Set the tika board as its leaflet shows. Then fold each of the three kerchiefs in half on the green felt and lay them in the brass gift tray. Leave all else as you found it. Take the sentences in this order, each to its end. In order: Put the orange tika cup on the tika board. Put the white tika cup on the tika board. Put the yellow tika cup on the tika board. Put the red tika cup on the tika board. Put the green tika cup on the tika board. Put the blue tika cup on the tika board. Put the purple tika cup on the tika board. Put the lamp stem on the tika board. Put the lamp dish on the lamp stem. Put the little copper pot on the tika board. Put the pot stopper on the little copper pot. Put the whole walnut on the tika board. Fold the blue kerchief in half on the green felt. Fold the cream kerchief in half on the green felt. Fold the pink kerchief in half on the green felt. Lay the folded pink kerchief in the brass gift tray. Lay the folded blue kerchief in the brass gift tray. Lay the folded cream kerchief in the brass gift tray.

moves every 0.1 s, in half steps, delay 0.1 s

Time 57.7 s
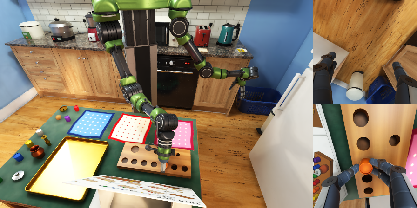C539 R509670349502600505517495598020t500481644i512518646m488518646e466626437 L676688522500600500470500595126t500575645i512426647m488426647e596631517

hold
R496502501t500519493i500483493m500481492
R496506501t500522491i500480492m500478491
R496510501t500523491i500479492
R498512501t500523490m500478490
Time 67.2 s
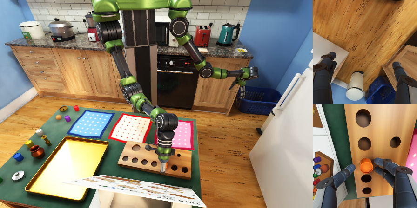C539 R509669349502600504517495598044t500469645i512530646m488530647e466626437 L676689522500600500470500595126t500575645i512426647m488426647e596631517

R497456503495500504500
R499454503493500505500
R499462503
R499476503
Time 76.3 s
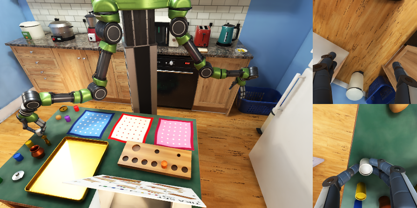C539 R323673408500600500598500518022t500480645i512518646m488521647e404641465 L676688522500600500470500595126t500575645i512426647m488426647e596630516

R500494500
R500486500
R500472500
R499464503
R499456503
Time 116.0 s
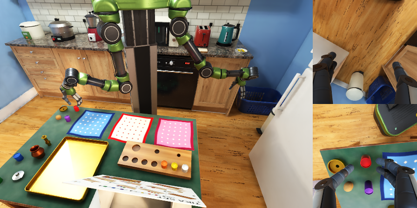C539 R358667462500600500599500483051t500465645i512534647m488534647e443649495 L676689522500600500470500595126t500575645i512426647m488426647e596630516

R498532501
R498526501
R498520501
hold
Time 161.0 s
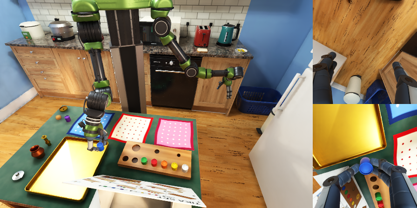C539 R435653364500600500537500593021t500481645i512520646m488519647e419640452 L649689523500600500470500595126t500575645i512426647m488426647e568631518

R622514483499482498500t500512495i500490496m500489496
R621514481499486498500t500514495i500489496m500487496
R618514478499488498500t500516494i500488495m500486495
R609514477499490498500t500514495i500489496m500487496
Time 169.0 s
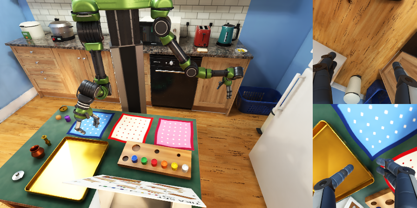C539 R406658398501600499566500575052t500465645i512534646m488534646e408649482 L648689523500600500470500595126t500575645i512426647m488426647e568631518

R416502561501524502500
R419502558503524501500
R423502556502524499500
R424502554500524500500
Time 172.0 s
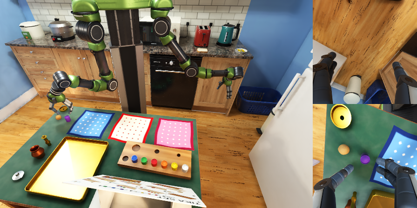C539 R354661436500600499598500522052t500465645i512534646m488534646e413649501 L648689523500600500470500595126t500575645i512426647m488426647e568630518

R496524501
R496530501500500500500
R496534501
R496536501
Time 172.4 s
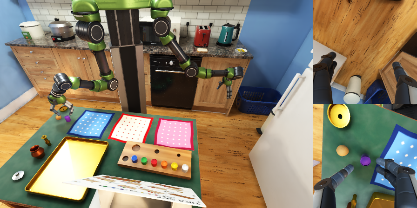C539 R354664436500600500598500521052t500465645i512534646m488534646e414649502 L648689523500600500470500595126t500575645i512426647m488426647e568630518

R496536501
R497536503
R499532503
R498524501
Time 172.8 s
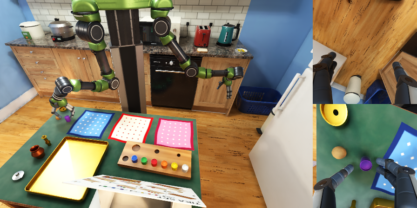C539 R353670436500600500598500521052t500465645i512534646m488534646e415649505 L648689523500600500470500595126t500575645i512426647m488426647e568630518

R498518501
hold
R496508501
hold
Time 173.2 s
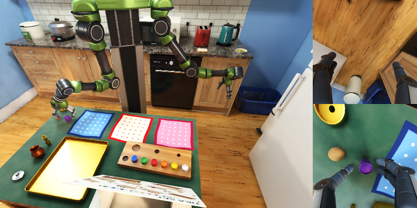C539 R353673436500600500598500521052t500465645i512534646m488534646e416648506 L648689523500600500470500595126t500575645i512426647m488426647e568630518

hold
Rt500504500i500496500m500496500
Rm500495500
Rt500505500i500495500
Rt500504500i500496500m500495500
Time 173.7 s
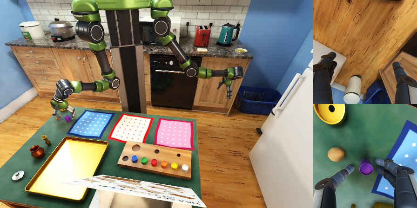C539 R353674436500600500598500521047t500467645i512532646m488531646e416648506 L648689523500600500470500595126t500575645i512426647m488426647e568630518

Rt500504500i500496500m500495500
Rt500504500i500496500
Rt500504500i500496500m500496500
Rt500504500i500496500m500496500
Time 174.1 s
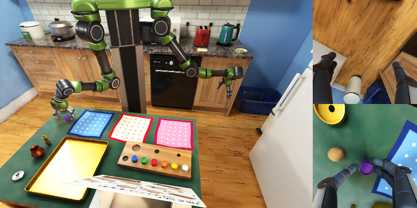C539 R353674436500600500598500521038t500472645i512527646m488526646e416648506 L648689523500600500470500595126t500575645i512426647m488426647e568630518

Rt500504500i500496500m500496500
Rt500504500i500496500m500496500
Rt500504500i500496500m500496500
Rt500504500i500496500m500496500
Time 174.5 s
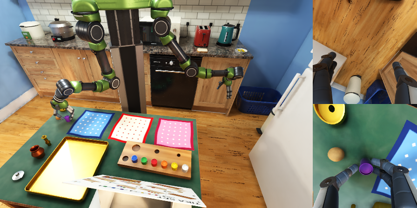C539 R353674436500600500598500521030t500476645i512523646m488522646e416648506 L648689523500600500470500595126t500575645i512426647m488426647e568630518

Rt500504500i500496500m500496500
Rt500499500i500496500m500501500
Rt500503499i500498499m500497499
R498500501t500510497i500494498m500492498
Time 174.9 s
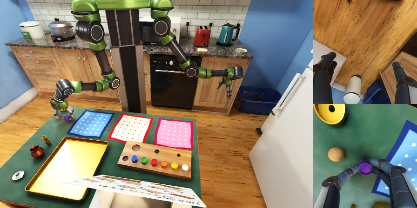C539 R353673436500600500598500521024t500479645i512520646m488520647e416648506 L648689523500600500470500595126t500575645i512426647m488426647e568630518

Rt500513495i500493497m500490497
Ri500492498
Rt500511496i500491497m500490497
Rt500510497
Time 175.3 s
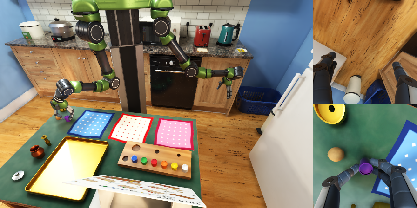C539 R353674436500600500598500521021t500481644i512519646m488519646e416648506 L648689523500600500470500595126t500575645i512426647m488426647e568630518

hold
hold
R498492501
R498484501
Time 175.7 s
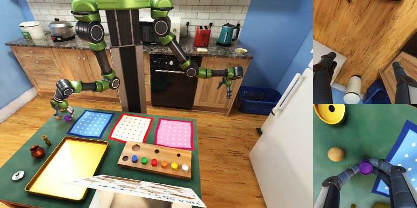C539 R353673436500600500598500521021t500481645i512519646m488519647e416648506 L648689523500600500470500595126t500575645i512426647m488426647e568630518

R498472501
R500462500
R501458497
R505456492500498500500
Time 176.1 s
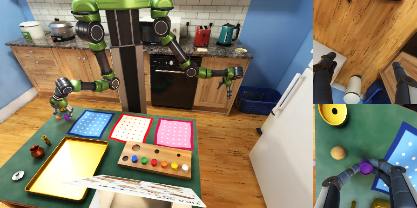C539 R353671436500600500598500521021t500480645i512519646m488519647e415648505 L648689523500600500470500595126t500575645i512426647m488426647e568630518

R519462482500494500500
R534468470500486500500
R556474456500478500500
R577478442501470497500
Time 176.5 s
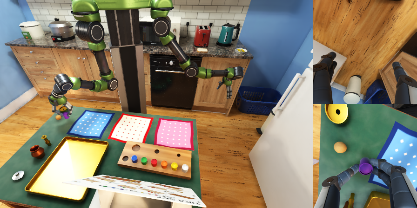C539 R356664433500600500597501524021t500480645i512519646m488519647e413649502 L648689523500600500470500595126t500575645i512426647m488426647e568630518

R596480430499462498500
R606482422499458498500t500512496i500490497m500489496
R611484419499456498500t500514495i500489496m500487495
R612488418499458498500t500515494i500487496m500486495
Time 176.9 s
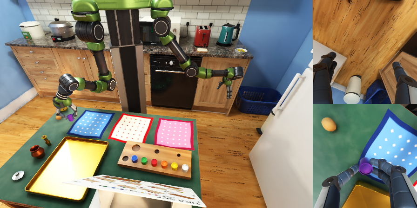C539 R368661425500600500592500539021t500480645i512519646m488519647e409649500 L648689523500600500470500595126t500575645i512426647m488426647e568630518

R611492420499460498500
R608494424499464498500
R606496422499466498500
R608496422499468498500
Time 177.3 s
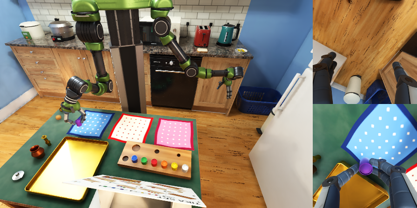C539 R388659410499600500579500561021t500481644i512519646m488519646e407650493 L648689523500600500470500595126t500575645i512426647m488426647e568630518

R609496421499468498500
R611496420499468498500
R613496420499470498500
R613496420499470498500
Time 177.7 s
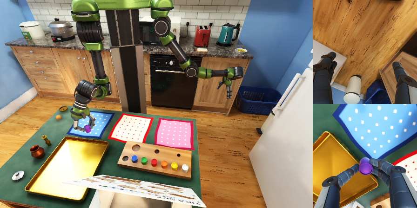C539 R406658397499600500567500574021t500481644i512519646m488519646e408649482 L648689523500600500470500595126t500575645i512426647m488426647e568631518

R613496420499470498500
R612496422499472498500
R608496424499472498500
R605498427499474498500
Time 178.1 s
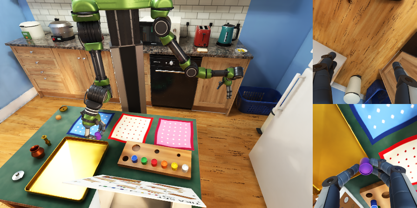C539 R424658384500600501554500584021t500481644i512519646m488519646e413647469 L648689523500600500470500595126t500575645i512426647m488426647e568631518

R602498430499474498500
R599498433499476498500
R599500433497476499500
R599502433497476499500
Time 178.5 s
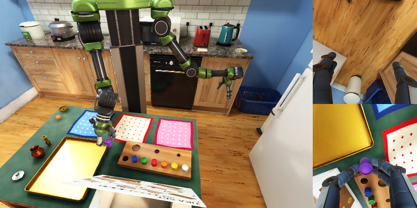C539 R441658372500600501542499591021t500481644i512519646m488519646e420643459 L649689523500600500470500595126t500575645i512426647m488426647e568631518

R591506441499478498500
R579510449499480498500
R553516465
R529520481
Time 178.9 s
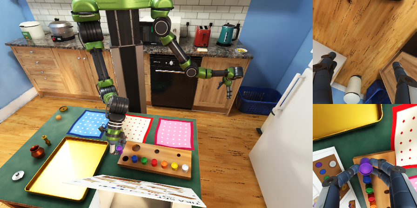C539 R456659362500600501530499595021t500481644i512519646m488519646e427638450 L649689523500600500470500595126t500575645i512426647m488426647e568631518

R510524492
R502526499
R498526501
R498520501
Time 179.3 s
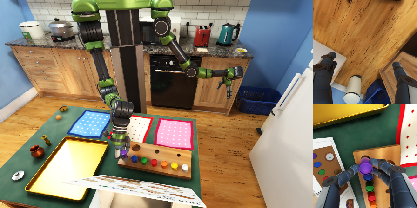C539 R460662360500600500527500596021t500481644i512519646m488519646e428637449 L648689523500600500470500595126t500575645i512426647m488426647e568631518

R498512501
hold
hold
hold
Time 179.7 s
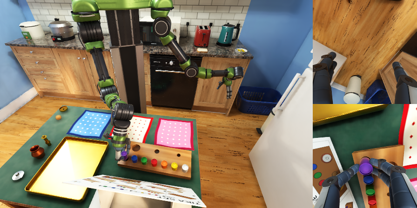C539 R460665360500600500528500596021t500481644i512519646m488519646e428637450 L648689523500600500470500595126t500575645i512426647m488426647e568631518

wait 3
R498496501
hold
hold
R498500501504498499500
R498502501505498496500
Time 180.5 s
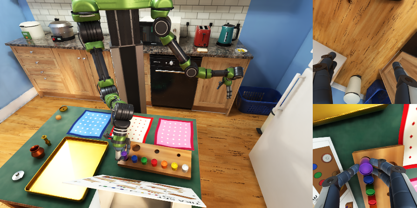C539 R460665360500600500528500596021t500481644i512519646m488519646e428637450 L648689523500600500470500595126t500575645i512426647m488426647e568631518

R498506501505500496500
R498506501
R496508501
R496508501
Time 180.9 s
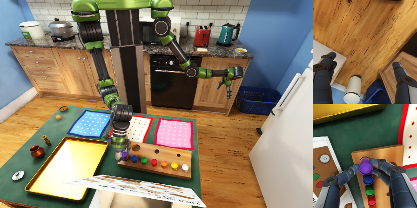C539 R460666360502600503527497596021t500481644i512519646m488519646e428637449 L648689523500600500470500595126t500575645i512426647m488426647e568631518

R496510501t500514495i500487495
R498510501
R498510501
R498510501
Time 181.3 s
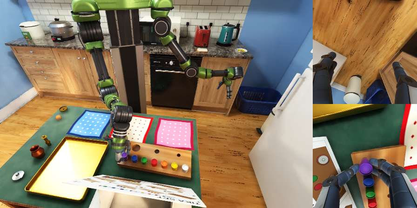C539 R460667360502600503527497596021t500481644i512518646m488519646e427637449 L648689523500600500470500595126t500575645i512426647m488426647e568631518

R496510501
R496510501
R496510501
R496510501
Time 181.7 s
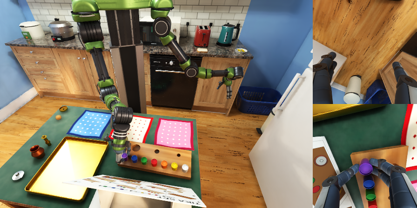C539 R460669360502600503527497596021t500481644i512518646m488519646e427637449 L649689523500600500470500595126t500575645i512426647m488426647e568631518

hold
R496504501
hold
hold
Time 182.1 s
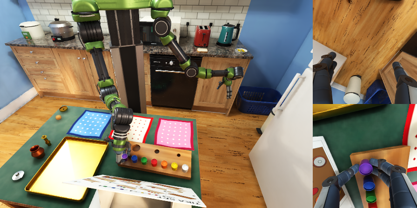C539 R460671359502600503527497596021t500481644i512518646m488519646e427637450 L649689523500600500470500595126t500575645i512426647m488426647e568631518

hold
Rt500511497i500490497m500489497
Rt500504499i500497499m500496499
R497498503t500499500i500501500m500501500
Rt500498500i500502500m500502500
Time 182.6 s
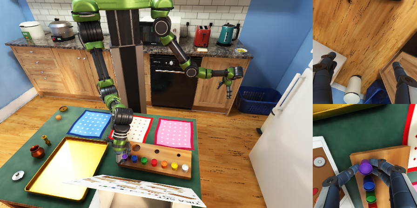C539 R460671360502600503527497596022t500480645i512519646m488519646e427637450 L649689523500600500470500595126t500575645i512426647m488426647e568631518

Rt500497500i500503500m500503500
R498498501t500496500i500504500m500504500
Rt500491500i500509500m500510500
Rt500493500
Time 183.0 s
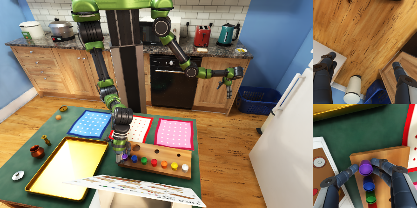C539 R460671360502600503527497596030t500476645i512523646m488523647e427638450 L648689523500600500470500595126t500575645i512426647m488426647e568631518

Rm500506500
Rt500498500m500502500
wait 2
R498492501
R498486501
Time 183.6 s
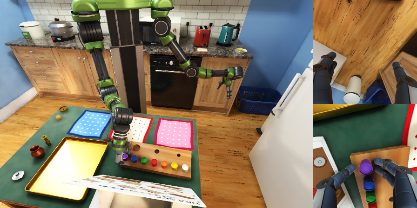C539 R460670360502600503527497596043t500469645i512529646m488530647e427637450 L648689523500600500470500595126t500575645i512426647m488426647e568631518

R498474501
R498466501t500496501i500505501m500504500
R498458501
R497456503t500496500i500504500
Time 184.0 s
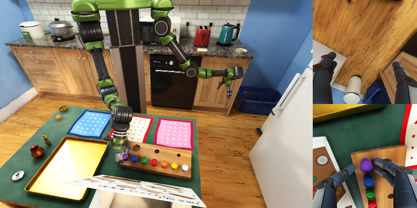C539 R460668360502600503527497596043t500469645i512530646m488530647e427637449 L648689523500600500470500595126t500575645i512426647m488426647e568631518

R493456505
R486460507500502500500
R464464513501506502500
R439468520499510503500
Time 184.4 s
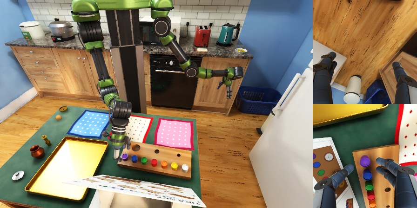C539 R460661360502600503528497596052t500465645i512534647m488534647e428636448 L649689523500600500470500595126t500575645i512426647m488426647e568631518

R409470530499514503500
R386474538496520501500
R372476541496522501500
R367480543496524501500
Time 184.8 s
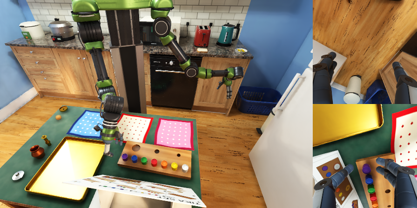C539 R450656363501600502533498594052t500465645i512534646m488534647e423639451 L649689523500600500470500595126t500575645i512426647m488426647e568631518

R370484542499524503500
R377488537501526502500
R380490534501526502500
R381492531500528500500
